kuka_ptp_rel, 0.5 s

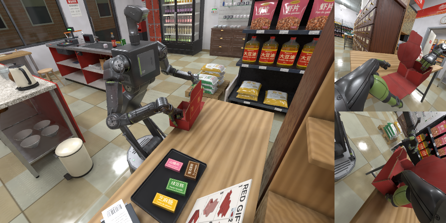R joints 18 30 -27 114 62 -82 -65, 392 -108 836, 28 2 -96, -18 98 -3, 6, tips 15 37 124, 23 58 124, 7 57 124, -11 43 54, -22 41 51. L joints -26 37 15 101 123 -58 -38, 334 263 860, 4 -87 -48, -92 15 -35, 96, tips 15 12 123, 24 -106 124, 6 -106 125, -10 -40 67, -21 -39 60. Torso joints 435. Base. Camera 835 -783 1477, -50 66 -56, 82 57 -7

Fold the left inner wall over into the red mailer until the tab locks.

R: PTP_REL {A1 1.48, A2 0.40, A3 0.49, A4 2.14, A5 1.06, A6 -2.07, A7 2.41}
R: GRIP(6.3)
R: SET_thumb({thumb_x -0.3, thumb_y -9.9, thumb_z 2.3})
R: SET_index({index_x 0.3, index_y 3.0, index_z 0.7})
R: SET_middle({middle_x 0.1, middle_y 4.6, middle_z 1.5})
R: SET_ring({ring_x 0.2, ring_y 0.0, ring_z -1.4})
L: PTP_REL {A1 -2.66, A2 -3.93, A3 4.62, A4 0.62, A5 0.94, A6 -2.61, A7 -9.21}
L: GRIP(70.1)
L: SET_thumb({thumb_x -1.1, thumb_y -18.9, thumb_z 1.6})
L: SET_index({index_x -0.6, index_y 17.6, index_z 0.7})
L: SET_middle({middle_x -0.6, middle_y 13.5, middle_z 0.2})
